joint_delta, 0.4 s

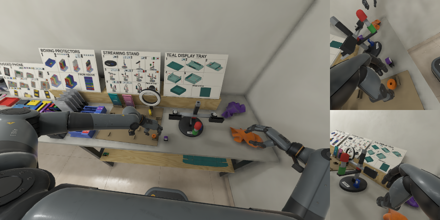R joints -11 14 41 114 84 -83 -42, 430 -404 183, 32 49 -81, 82 28 49, 36, tips 17 20 124, 26 73 125, 6 73 125, -15 73 121. L joints 50 66 -83 114 79 -29 -23, 460 118 60, -1 1 -100, -23 97 1, 50, tips 17 -13 124, 27 -80 125, 6 -80 125, -13 -40 66. Torso joints 755. Head 6 50. Camera 127 8 706, 64 7 -77, 10 -99 0

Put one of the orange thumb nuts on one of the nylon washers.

R500500500500500500500501t500500500i500500500m500500500r500500500 L493491497489491507498501t500500500i500500500m500499500r500500500
